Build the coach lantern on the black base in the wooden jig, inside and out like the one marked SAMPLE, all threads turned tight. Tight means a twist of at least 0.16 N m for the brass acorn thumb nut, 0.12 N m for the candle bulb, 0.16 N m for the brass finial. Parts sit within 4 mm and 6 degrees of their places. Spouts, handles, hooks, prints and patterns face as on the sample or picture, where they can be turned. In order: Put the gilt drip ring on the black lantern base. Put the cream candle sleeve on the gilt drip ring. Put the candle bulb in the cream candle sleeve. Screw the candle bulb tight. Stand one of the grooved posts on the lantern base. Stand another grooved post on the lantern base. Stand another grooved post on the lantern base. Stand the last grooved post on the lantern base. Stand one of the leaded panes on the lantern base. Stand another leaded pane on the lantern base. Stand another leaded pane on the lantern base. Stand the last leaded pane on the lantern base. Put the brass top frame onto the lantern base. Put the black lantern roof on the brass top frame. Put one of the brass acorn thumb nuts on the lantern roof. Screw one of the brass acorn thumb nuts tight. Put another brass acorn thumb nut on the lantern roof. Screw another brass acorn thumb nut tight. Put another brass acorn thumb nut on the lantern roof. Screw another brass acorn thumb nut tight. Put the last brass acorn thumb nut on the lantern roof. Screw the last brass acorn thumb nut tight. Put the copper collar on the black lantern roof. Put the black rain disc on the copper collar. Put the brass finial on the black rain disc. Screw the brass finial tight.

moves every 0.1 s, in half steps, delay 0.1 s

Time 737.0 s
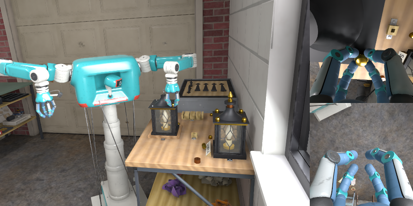C517 R349606558500600500427500432022t500482623i518500624m500518624r483500623e285543591 L518610589500600500583500556018t500515623i515500623m500484622r484500623e552558653

L499494503500614500500t500481488i473500481m500526483r526500482
L499494503500614500500
L499494503500612500500t500479486i470500477m500529479r529500478
L499494503500614500500t500476484i467500474m500532476r532500475
L499494503500614500500t500474481i464500469m500534472r535500471
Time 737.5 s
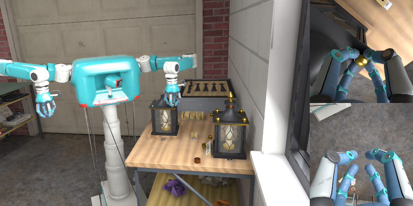C517 R349606558500600500427500432022t500482623i518500624m500518624r483500623e285543591 L519610588500600500591500459016t500514622i514500622m500485622r485500622e552559653

L499494503500614500500
L499494503500614500500e501498502
L499494503502614499500m500534472
L499494504502612499500
L499494504501612502500
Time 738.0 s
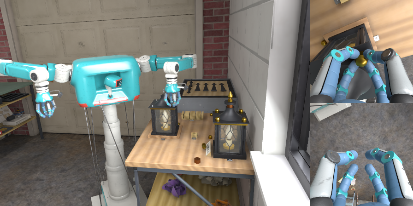C517 R349606558500600500427500432022t500482623i518500624m500518624r483500623e285543591 L518610588500600500510500400015t500514622i514500622m500485622r485500622e552559653

L499494504501614502500
L499494504500614500500
L499494504500614500500
L499494504500614500500
L499494504500614500500e501496502
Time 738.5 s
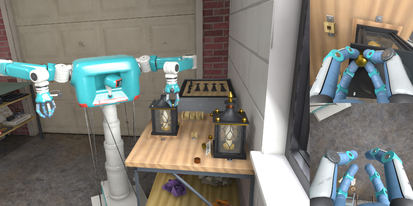C517 R349606558500600500427500432022t500482623i518500624m500518624r483500623e285543591 L518610588500600500419500442015t500514622i514500622m500485622r485500622e552560653

L499494504502612499500
L501494504502612499500
L501494504500614500500
L501494504500614500500
L501492504500612500500
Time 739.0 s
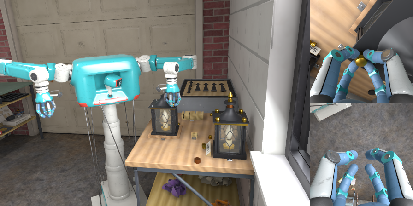C517 R349606558500600500427500432022t500482623i518500624m500518624r483500623e285543591 L518611588500600500409500541015t500513622i514500622m500485622r485500622e552560653

L501492502500612500500
L501494502500614500500
L501494502500614500500
L501492502500614500500t500480487i470501477m500529479r529501479
L501492502500604500500t500482489i473501481m500526483r526501483
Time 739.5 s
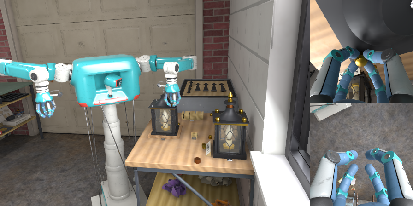C517 R349606558500600500427500432022t500482623i518500624m500518624r483500623e285543591 L518611588500600500490500599015t500513622i514500622m500485622r485500622e552561653

L501494502500566500500i473501481r526501483
L501494502500526500500i472501481r526501483
Li472501480r526501482
Li472501480r526501482
Lt500485491i477501485m500522486r522501486
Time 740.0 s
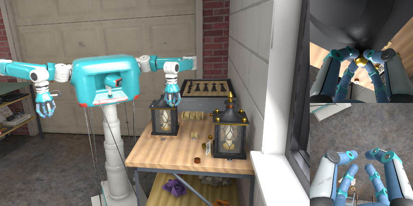C517 R349606558500600500427500432022t500482623i518500624m500518624r483500623e285543591 L518610588500600500539500592015t500514622i514500623m500485622r485500622e552562653

L499494503500498500500t500495497i491500496m500508496r508500496
L499494503500496500500t500501500i501500500m500499500r499500500
L499494503500496500500t500502500i502500500m500498500r498500500
L499496503500494500500t500503500i503500500m500497500r497500500
L499498503500484500500t500504500i503500500m500497500r497500500
L500500500500466500500t500506500i506500500m500495500r495500500
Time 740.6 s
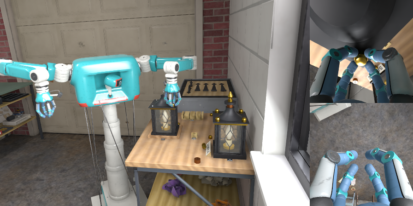C517 R349606558500600500427500432022t500482623i518500624m500518624r483500623e285543591 L518610589500600500536500593021t500517622i517500623m500482623r482500623e552561653

Re501500502 L500500500499434498500t500505501m500496500e501494502
L499500503499404498500
L499496503498390501500
L499496503498388501500
L501498502500388500500
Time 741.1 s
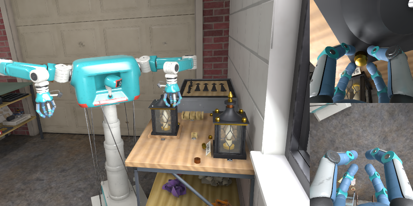C517 R349606558500600500427500432022t500482623i518500624m500518624r483500623e285543591 L518610588500600500471500596032t500523623i523500623m500477623r477500623e552561653

L501498502500386500500
L500498500499386498500
L498498501499386498500
L499496503500388500500e501494502
L499496503498388501500
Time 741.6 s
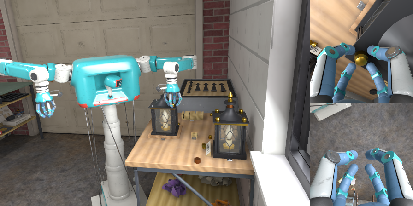C517 R349606558500600500427500432022t500482623i518500624m500518624r483500623e285543591 L518610588500600500403500523032t500523623i523500623m500477623r477500623e552561653

L500498500497386499500
L501500502500386500500
L501498502500388500500
L499496503500388500500
L498496501499386498500e501494502
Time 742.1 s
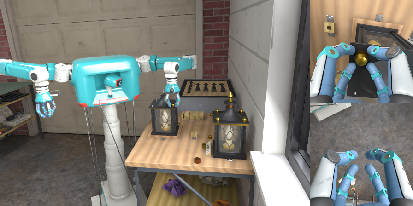C517 R349606558500600500427500432022t500482623i518500624m500518624r483500623e285542591 L518610589500600500431500428032t500523623i523500623m500477623r477500623e552560653

L498496501499386498500
L501498502500386500500
L501498502500388500500
L501498502499388498500
L498496501499386498500
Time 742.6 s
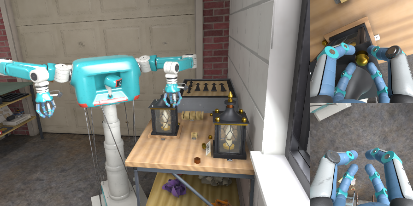C517 R349606558500600500427500432022t500482623i518500624m500518624r483500623e285543591 L518610589500600500528500404032t500523623i523500623m500477623r477500623e552559653

L498496501498386501500
L500498500498388501500e501494504
L501498502500388500500
L499496503500386500500
L499498503500386500500
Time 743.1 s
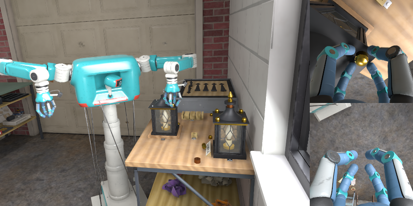C517 R349606558500600500427500432022t500482623i518500624m500518624r483500623e285542591 L518610588500600500597500476032t500523623i523500623m500477623r477500623e552558653

L500498500500388500500
L500498500500398500500
L499498503500414500500
L499498503500448500500
hold
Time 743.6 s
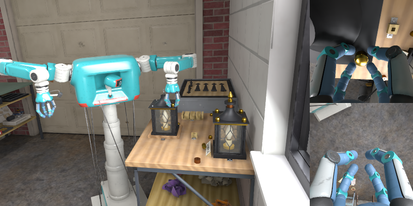C517 R349606558500600500427500432022t500482623i518500624m500518624r483500623e285542591 L518610588500600500576500565032t500523623i523500623m500477623r477500623e552558653

hold
L500496500500500500500
Lt500496500i495500500m500503500r503500500
L499498503500502500500t500495500m500504500r504500500
L499498503t500495500i495500500
L501498502499504498500t500495500i494500500m500504501r504500501
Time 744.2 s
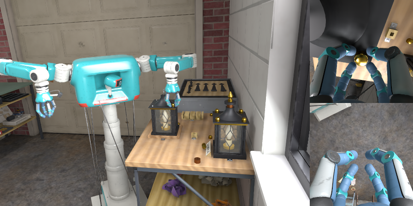C517 R349606558500600500427500432022t500482623i518500624m500518624r483500623e285542591 L518610588499600500570500571028t500520623i520500623m500479623r479500623e552558653

L500496500499504498500t500495500i494500500m500504500r504500500
L498496501500504500500t500495500i494500500m500505500r505500500
L498498501500504500500t500499500i499500500m500506500r506500500
L501498502500504500500t500494497i490500496m500508497r508500497
L501498502500510500500t500483490i475500484m500523486r523500486
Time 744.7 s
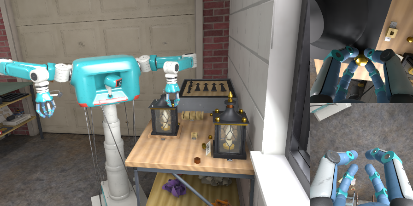C517 R349606558500600500427500432022t500482623i518500624m500518624r483500623e285542591 L518610588500600500573500569019t500515624i516500625m500483624r483500624e552558653

L499498503500540500500t500474482i464500471m500534473r534500473e501496502
Re498506501 L499498503500574500500t500479487i470500478m500528480r528500480
L499496503500598500500i471500479
L499494503500608500500i471500480r527500481
L498496501500612500500t500479486i470500478m500529479r529500479
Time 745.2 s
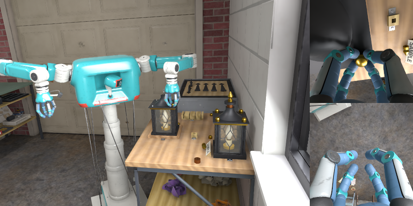C517 R349606558500600500427500432022t500482623i518500624m500518624r483500623e285543591 L518611589500600500596500527015t500514623i514500623m500485623r485500623e552558653

L499496503500612500500t500480487i471500480m500527481r528500481e500498500
L499494503502614499500r527500481
L499494503502614499500t500478485i468500476m500530478r530500477
L499494503501614502500t500475483i465500472m500533474r533500474
L499494503501612502500t500473480i463500468m500536470r536500470
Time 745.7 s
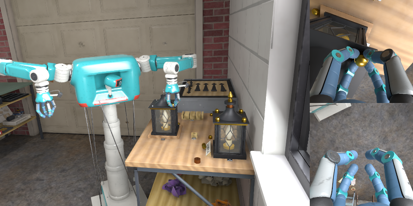C517 R349606558500600500427500432022t500482623i518500624m500518624r483500623e285543591 L519611588500600500572500431015t500514623i514500623m500485623r485500623e552559653

L497494503500614500500
L497494503500614500500
L499494504500614500500
L499494504500612500500
L499494504500612500500
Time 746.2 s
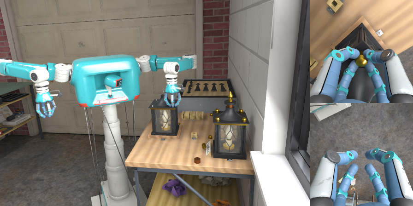C517 R349606558500600500427500432022t500482623i518500624m500518624r483500623e285543591 L518611588500600500476500403015t500513622i514500623m500485623r485500622e552560653

Re500502500 L499494504501614502500e500494500
L499494504502614499500
L499494504500612500500
L499494504500614500500
L501494504500614500500
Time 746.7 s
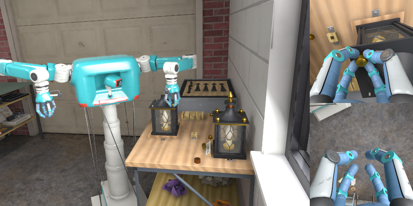C517 R349606558500600500427500432022t500482623i518500624m500518624r483500623e285543591 L518611588500600500404500471015t500513622i514500623m500485623r485500622e552560653

L501494504502614499500
L501494504502614499500
L501494504500616500500
L501494504500614500500
L501494504500606500500
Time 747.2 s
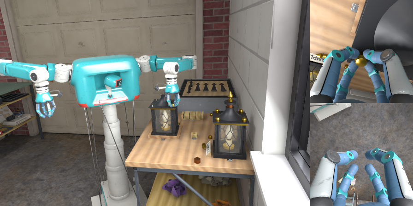C517 R349606558500600500427500432022t500482623i518500624m500518624r483500623e285543591 L518611588500600500427500568015t500513622i514500623m500485623r485500622e552561653

L501494502502592499500
L506494500500558500500t500477483i466501471m500538468r538501468
Li468500472
hold
L503494497499502498500
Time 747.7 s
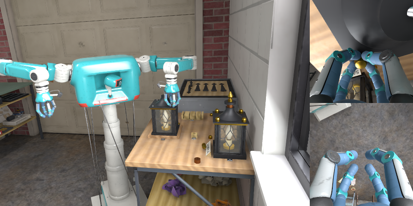C517 R349606559500600500427500432022t500482623i518500624m500518624r483500623e285543591 L518611589499600500481500598014t500510621i510500622m500482623r483500623e553561653

hold
hold
L505494496500532500500t500479484i468499473m499539466
L505494496500562500500
L503494497501574502500
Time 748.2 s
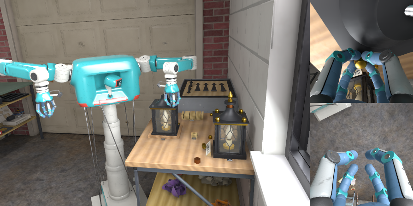C517 R349606559500600500427500432022t500482623i518500624m500518624r483500623e285543591 L518611589500600500490500599015t500510621i510500622m500482623r484500623e552561653

L501494496501572502500t500479485i468499472m499540466r538499467
L500494494498548501500i467499472m499540466r538499467
Li466498472m499540465r538498467
Li466498472m498539466r538498467
Li466498472m498539466r538498467
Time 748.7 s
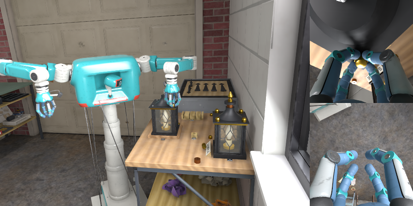C517 R349606558500600500427500432022t500482623i518500624m500518624r483500623e285543591 L518611589500600500535500594014t500511622i512500622m500483623r484500623e553562653

L501494497500502500500t500482488i473498480m498532476r531498477
Lt500494497i489499495m499513494r512499494
L501492497t500501500i501500500m500499500r499500500
Lt500502500i501500500m500498500r498500500
Lt500502500i502500500m500497500r497500500
Lt500503499i502500499m500496500r496500500
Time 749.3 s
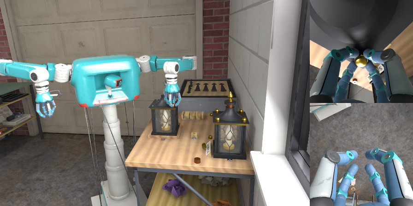C517 R349606558500600500427500432022t500482623i518500624m500518624r483500623e285543591 L518610589500600500536500593020t500515623i515500624m500481623r482500623e552562653

Lt500513500i514500499m500488500r488500500
Lt500524500i525500498m500481500r481500500
Lt500524500i526500499m500480500r480500500
Lt500515500i517500500m500487500
Li507500501m500493500
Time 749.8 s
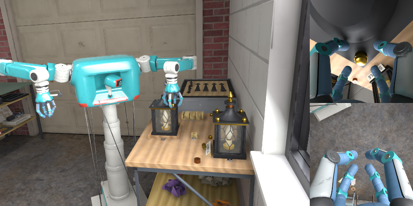C517 R349606558500600500427500432022t500482623i518500624m500518624r483500623e285543591 L518610588500600500536500593062t500538623i538500622m500463623r463500623e552561653

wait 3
Li501500500
hold
L499496503
L499484503i502500500
L498466501
L500450500i501500500
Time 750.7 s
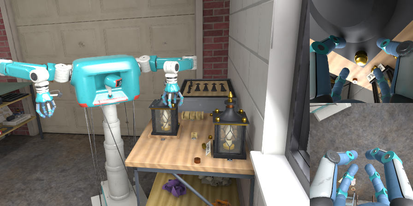C517 R349606558500600500427500432022t500482623i518500624m500518624r483500623e285543591 L518609589500600500536500593069t500541623i541500623m500459623r459500623e552561653

L501440504e498468501
L503440508i499500500
L504448511500498500500
L504462511500490500500
L504474511500480500500
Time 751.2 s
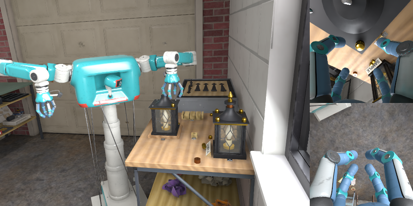C517 R349606558500600500427500432022t500482623i518500624m500518624r483500623e285543591 L519595590500600500536500593069t500541623i542500623m500459623r459500623e552554653

L504482511500470500500
L504484511500464500500
L505486513500462500500
L505488515500462500500
L508490516500464500500
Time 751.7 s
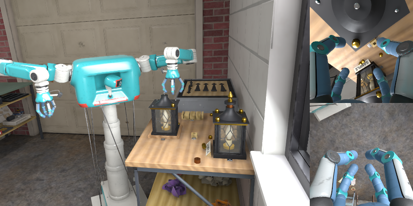C517 R349606558500600500427500432022t500482623i518500624m500518624r483500623e285543591 L520591592500600500509500600069t500541623i542500623m500459623r459500623e553552656

L508490516500464500500
L507492519500462500500
L507494519499462498500
L507498519500464500500
L507498519500464500500
